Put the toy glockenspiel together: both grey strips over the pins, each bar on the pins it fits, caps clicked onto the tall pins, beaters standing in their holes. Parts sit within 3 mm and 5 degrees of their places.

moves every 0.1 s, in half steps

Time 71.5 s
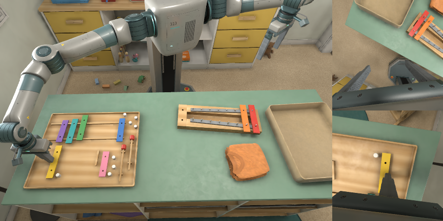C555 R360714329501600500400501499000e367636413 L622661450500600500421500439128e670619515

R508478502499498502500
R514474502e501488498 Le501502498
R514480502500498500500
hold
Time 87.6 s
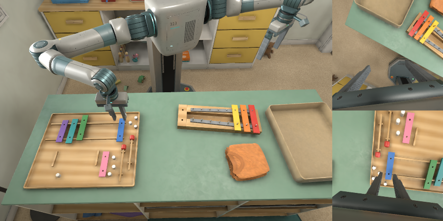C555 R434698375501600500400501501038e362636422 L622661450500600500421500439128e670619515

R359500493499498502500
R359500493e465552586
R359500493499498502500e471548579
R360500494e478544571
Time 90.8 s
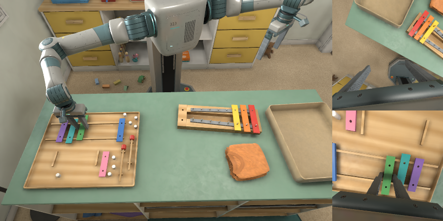C555 R385715373499600500400499497038e352653451 L622660449500600500421500439128e670619515

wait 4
R499498502500500500492
hold
hold
hold
R501478502
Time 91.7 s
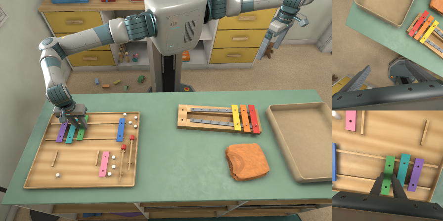C555 R385715373499600500400499497029e352653451 L622661450500600500421500439128e670619515

R502454501
R510424501
R522408502e504492478
R552412507e508486463
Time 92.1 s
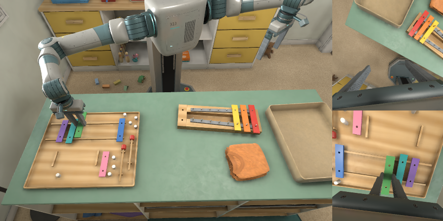C555 R386705373500600500400500497029e352651450 L622660449500600500421500439128e670619515

R583428507500502500500e512478449
R612456509e515468440
R628478509
R636492512501502498500
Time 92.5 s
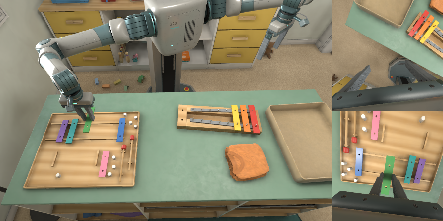C555 R403696374499600500400499498029e354647441 L622661449500600500421500439128e670619515

R638496512
R638498512501504498500
R638498512
R638498510
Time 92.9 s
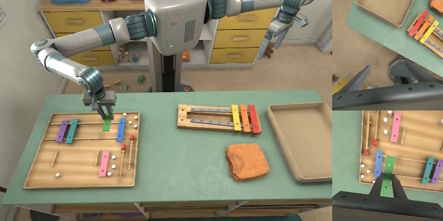C555 R426696375499600500400499500029e360638426 L622661450500600500421500439128e670619515

R638498510501502498500
R638496510e573436396
R638496510501502498500
R638496510501502498500
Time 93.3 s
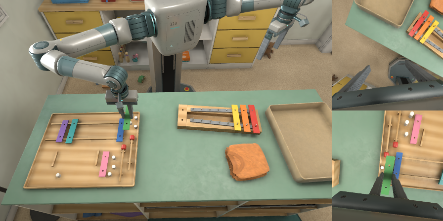C555 R449696377499600500400499501029e372628409 L622661449500600500421500439128e670619515

R638496510
R638498510499502498500e615448404
R638498510499504498500e623448410
R638498510
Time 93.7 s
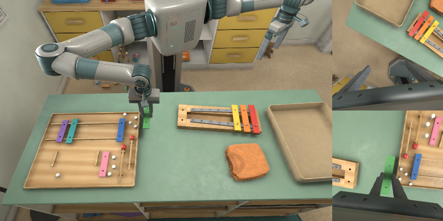C555 R470695378499600500400499502029e391618392 L623661449500600500421500439128e670619515

R638496510
R639496508501502498500
R637496510e637474441
R637498510501502498500e639478450
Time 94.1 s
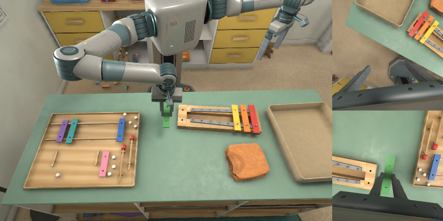C555 R497695379499600500400499504029e414612379 L623661450500600500421500439128e670619515

R637496510499502498500e636478460
R637496510e640486467
R635496509499502498500e638490475
R635496509501502498500e638498481
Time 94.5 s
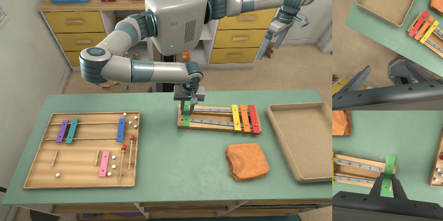C555 R520695381499600500400499505029e438609373 L623661450500600500421500439128e670619515

R635496509501504498500e636498489
R634498511
R634498511
R635496509499502498500
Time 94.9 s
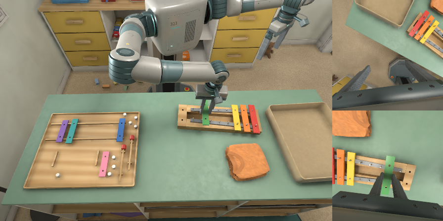C555 R544695382499600501400499506029e462609372 L623661450500600500421500439128e670619515

R633498509
R626506509499502498500
R612516507
R579530506
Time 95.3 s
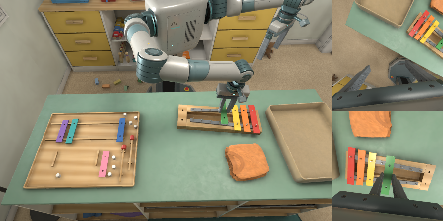C555 R566696383499600501400499508029e484612375 L623661450500600500421500439128e670619515

R543538502
R513532499
R500516500
hold
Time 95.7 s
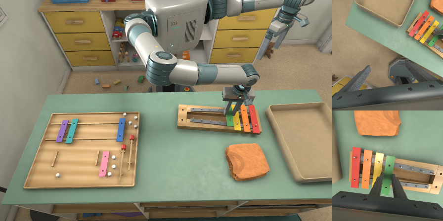C555 R572701384500600500400500508029e489615375 L623661450500600500421500439128e670619515

hold
hold
hold
R496498499500502500500
